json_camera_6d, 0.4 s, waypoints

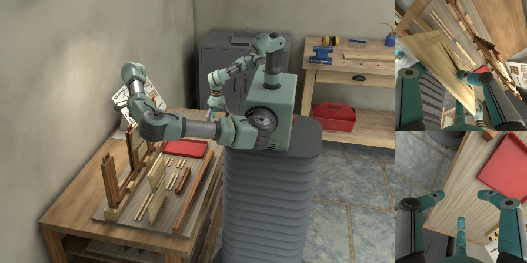R 100 -64 2037, 2 84 54, -97 -12 23, 72, tips 0 -44 147, 38 22 146, -38 22 147. L -233 -30 1576, 3 80 61, -91 -23 34, 55, tips 0 -1 141, 43 -30 147, -43 -30 147. Base. Camera 2012, -3 -85 -53
{"right": {"position": [0.100, -0.064, 2.037], "rotation": [-0.260, 0.522, -0.812, -0.965, -0.121, 0.231], "gripper": 0.072, "thumb": [0.000, -0.044, 0.147], "index": [0.038, 0.022, 0.146], "middle": [-0.038, 0.022, 0.147]}, "left": {"position": [-0.233, -0.030, 1.576], "rotation": [-0.404, 0.562, -0.722, -0.915, -0.226, 0.335], "gripper": 0.055, "thumb": [0.000, -0.001, 0.141], "index": [0.043, -0.030, 0.147], "middle": [-0.043, -0.030, 0.147]}, "base": [0.000, 0.000, 0.000]}

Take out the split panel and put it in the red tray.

{"right": {"position": [0.099, -0.064, 2.038], "rotation": [-0.260, 0.523, -0.812, -0.965, -0.120, 0.231], "gripper": 0.071, "thumb": [0.000, -0.044, 0.147], "index": [0.038, 0.022, 0.146], "middle": [-0.038, 0.021, 0.147]}, "left": {"position": [-0.154, -0.013, 1.687], "rotation": [-0.743, 0.554, -0.376, -0.666, -0.551, 0.503], "gripper": 0.056, "thumb": [0.000, -0.009, 0.136], "index": [0.043, -0.025, 0.147], "middle": [-0.043, -0.025, 0.147]}, "base": [0.000, 0.000, 0.000]}
